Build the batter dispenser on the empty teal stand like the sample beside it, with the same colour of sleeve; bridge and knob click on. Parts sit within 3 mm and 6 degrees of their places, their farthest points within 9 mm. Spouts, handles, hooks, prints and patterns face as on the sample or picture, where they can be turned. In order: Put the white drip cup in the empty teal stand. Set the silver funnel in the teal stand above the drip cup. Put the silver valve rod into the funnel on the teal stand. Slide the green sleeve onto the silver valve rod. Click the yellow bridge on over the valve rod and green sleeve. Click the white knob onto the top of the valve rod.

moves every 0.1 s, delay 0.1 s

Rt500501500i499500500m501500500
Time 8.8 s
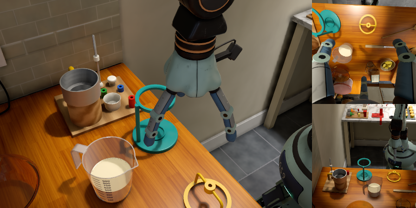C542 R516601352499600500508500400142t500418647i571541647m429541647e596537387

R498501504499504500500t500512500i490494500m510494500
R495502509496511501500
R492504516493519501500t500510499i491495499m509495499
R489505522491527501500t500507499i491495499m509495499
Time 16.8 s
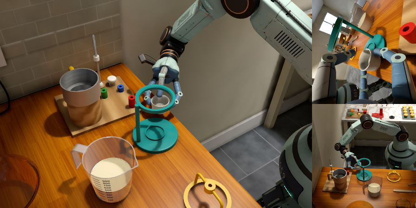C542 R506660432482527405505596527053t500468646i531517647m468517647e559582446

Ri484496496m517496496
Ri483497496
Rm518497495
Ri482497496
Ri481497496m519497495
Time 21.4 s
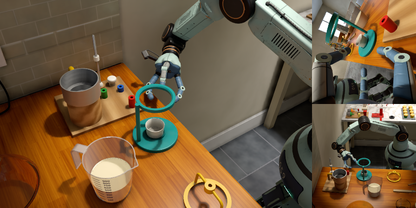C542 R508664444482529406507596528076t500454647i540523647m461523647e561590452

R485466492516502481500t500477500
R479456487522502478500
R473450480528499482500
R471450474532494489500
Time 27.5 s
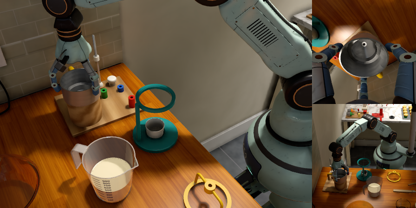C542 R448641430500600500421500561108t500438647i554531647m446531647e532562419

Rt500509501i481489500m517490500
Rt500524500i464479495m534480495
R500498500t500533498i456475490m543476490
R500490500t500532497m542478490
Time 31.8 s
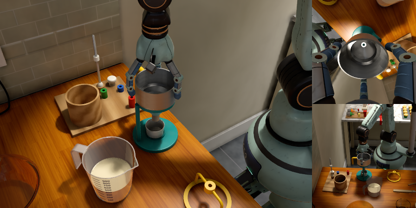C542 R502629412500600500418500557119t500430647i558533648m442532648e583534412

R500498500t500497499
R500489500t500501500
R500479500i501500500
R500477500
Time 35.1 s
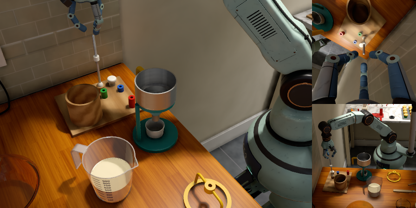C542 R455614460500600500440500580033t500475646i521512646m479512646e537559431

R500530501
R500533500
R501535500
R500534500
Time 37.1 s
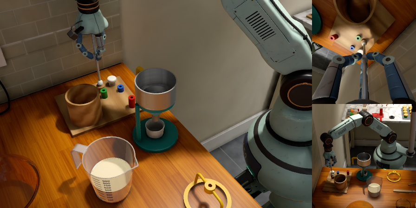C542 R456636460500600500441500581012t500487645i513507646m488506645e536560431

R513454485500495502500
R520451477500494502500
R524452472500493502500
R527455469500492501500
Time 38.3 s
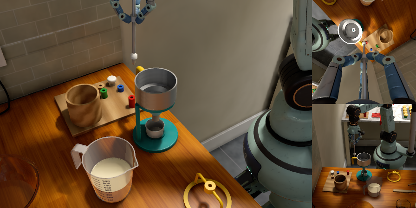C542 R492586421496600501418496557012t500487645i513507646m488506645e578535413

R528519473499491496500
R515534485499494497500
R505541496
R500535500
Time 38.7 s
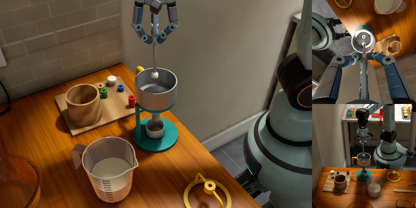C542 R502596412500600501412499548012t500487645i513507646m488506645e589533412

R500523500m523487484
R500511500
hold
R500500500
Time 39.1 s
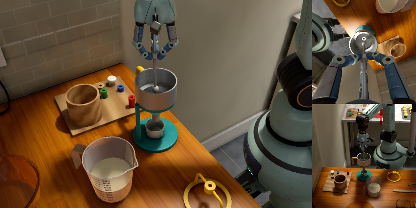C542 R502605412500600500412500548012t500487645i513507646m488506645e588534412

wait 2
R501512500
R501525500
R501532500501500500500
R501532499
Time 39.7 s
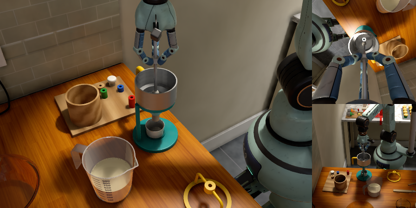C542 R502610412500600500412500548012t500487645i513507646m488506645e588534412

R501526499
R500519500
R500515500
R500513500
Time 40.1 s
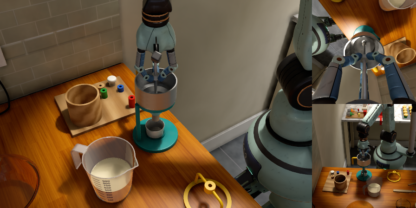C542 R502622412500600501412499548012t500487645i513507646m488506645e585534412

R500507500
hold
hold
Rt500514492i482488488m518491489
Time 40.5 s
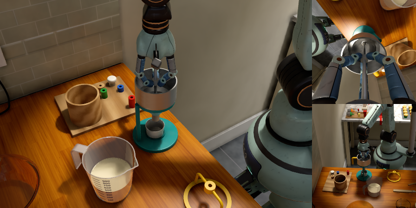C542 R502625412500600501412499548012t500487645i513507646m488506645e584534412

Rt500505498i493496497m506497497
R500499500t500499500i501501500m499500500
Rt500497500i502502500m497501500
Rt500495500i504502500m496502500
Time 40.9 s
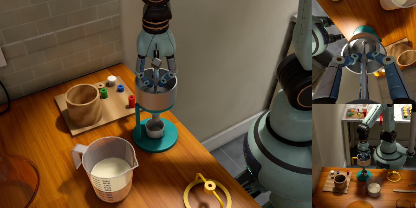C542 R502625412500600501412499548014t500485646i514508646m487507646e584534412

R500498500t500489500i509505500m490506500
R500489500i508504500
R500477500t500494501m494504501
R500462500500501500500
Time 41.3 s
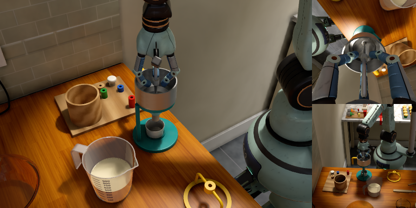C542 R502623412500600501412499548033t500475646i521512646m479512646e585534412

R499452500500503500500
R496455498500512500500
R490464497499523500500
R479481501498529501500i500500501
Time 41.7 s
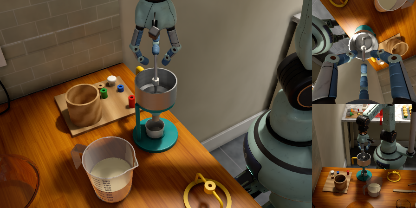C542 R502605411499600501416499555037t500473647i523513646m477513647e588534412

R470499507498530502500
R465517517499521502500
R465530526500510502500
R468537532500503503500
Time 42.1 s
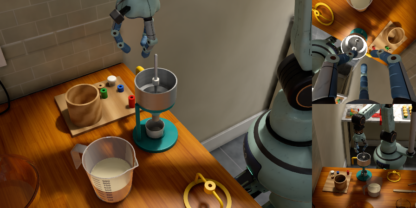C542 R490603414497600499444499583038t500473647i523513647m477513647e578535412

R472540534
R476542535501499501500
R477543534
R477544534501500500500
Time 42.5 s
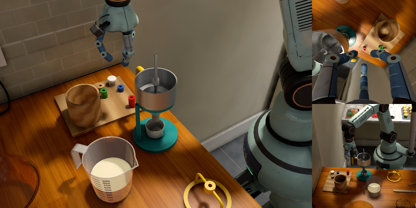C542 R477619429496600499446499584038t500473647i523513647m477513647e564540416

R478544533501502500500
R478547531501503499500
R478548529500504499500
R480547524500506499500
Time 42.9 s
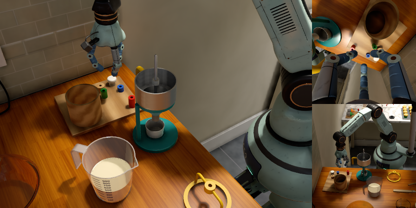C542 R467639443497600500449499586038t500473647i523513647m477513647e548548422

R483544520501507499500
R488534513501506499500
R492522508501504499500
R496511504500502500500
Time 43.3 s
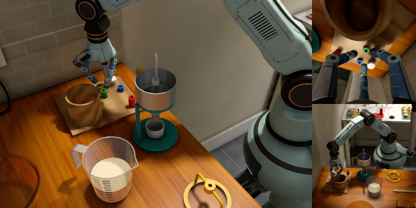C542 R460657452500600500457500590038t500473647i523513647m477513647e536559428

hold
hold
R500500500
hold
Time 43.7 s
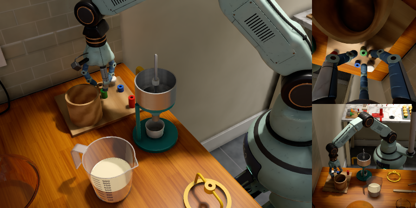C542 R459660453500600500459500591038t500473647i523513647m477513647e534561429

hold
hold
R501508499
R501516499
R500518500
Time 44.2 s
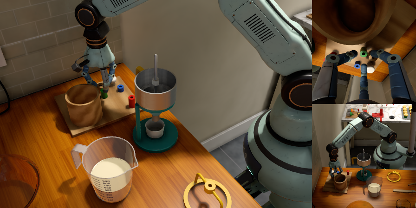C542 R459662453500600500459500591038t500473647i523513647m477513647e534561429

R499515500
R500510500
hold
hold
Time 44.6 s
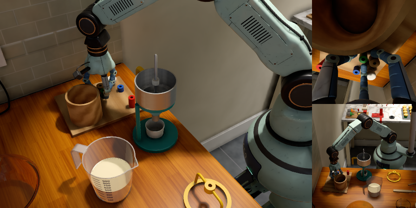C542 R459668453500600500459500591038t500473647i523513647m477513647e532564429

hold
Rt500513500i489494500m511494500
R500501500
Rt500507499i494497499m506497499
Rt500507497i490495496m509495496
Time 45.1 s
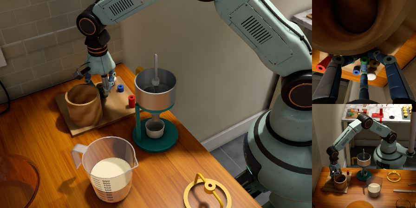C542 R459668453500600500459500591019t500484647i516509648m485509647e532564429

Rt500514493i482489489m518490489
R500498500t500520489i474485482m526485483
R501490499t500520488i474485481m526485482
R502479498500499500500i474485482
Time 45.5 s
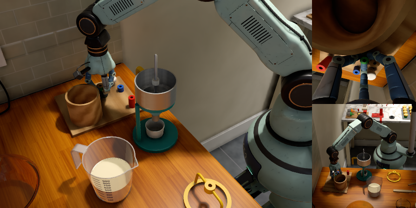C542 R459667453500600500459500591015t500485646i514508646m486508646e532564429

R507465493500497500500
R513455487500495500500t500519489
R518450482500494499500
R521448479500493499500
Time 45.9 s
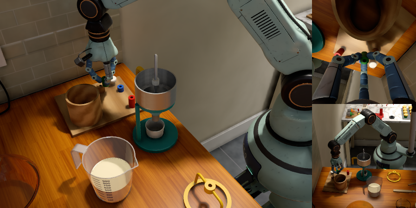C542 R463651449500600500454500589015t500486646i514508646m486508646e538556427

R523450477500493499500
R525451476500493499500
R526451475500493499500
R527453475500493499500
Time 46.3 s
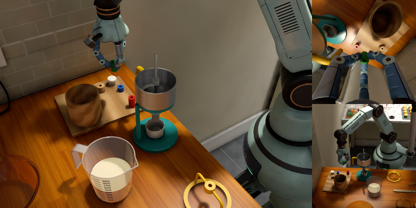C542 R474629438500600500445500583015t500486646i514508646m486508646e553545420

R528454473499493499500
R529456472499493499500
R530457471500492499500
R531459470500492500500
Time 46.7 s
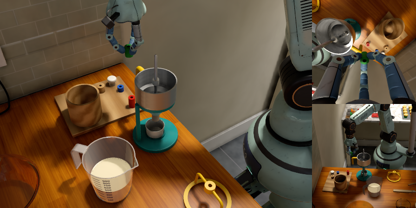C542 R486609427500600500436500577015t500486646i514508646m486508646e569538415

R531463470499492500500
R529470472499492499500
R522483479500492499500
R514495486500494500500
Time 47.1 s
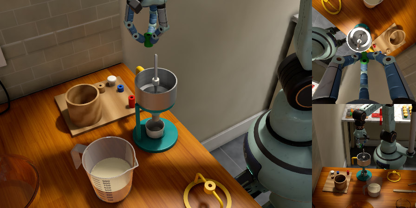C542 R499594414500600500427499568015t500486646i514508646m486508646e585534412

R507499493499497500500
R502500498
hold
hold
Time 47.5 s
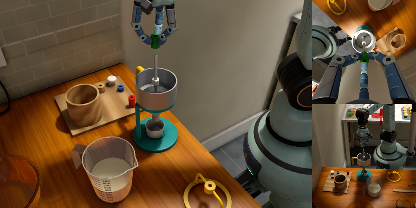C542 R502594412500600500424500565015t500486646i514508646m486508646e589533412

hold
hold
R501511500
R501524499
R501532499
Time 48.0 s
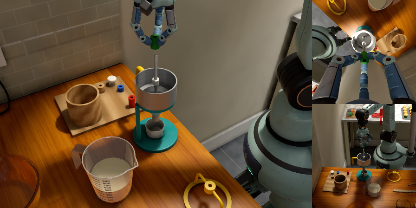C542 R502596412500600500424500565015t500486646i514508646m486508646e589533412

R500536499
R500535500
R500532500
R500524500i475484482
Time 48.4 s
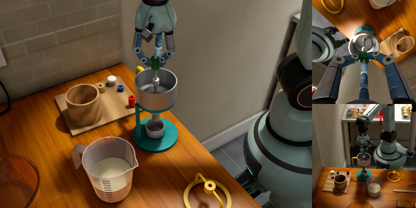C542 R502611411500600500424500565015t500486646i514508646m486508646e588534412

R500517500
R500508500
hold
hold
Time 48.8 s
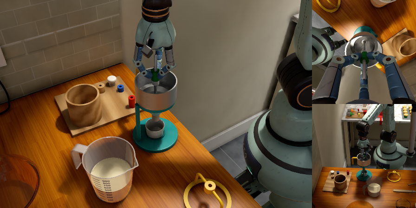C542 R502618411500600500424500565015t500486646i514508646m486508646e586534412

Rt500514493i480488488m519489488
R500500500t500505498i493496497m507496497
Rt500499500i501500500m499500500
Rt500497500i503501500m497502500
Rt500496500i504502500m496502500
R500498500t500483500i514509500m485509500
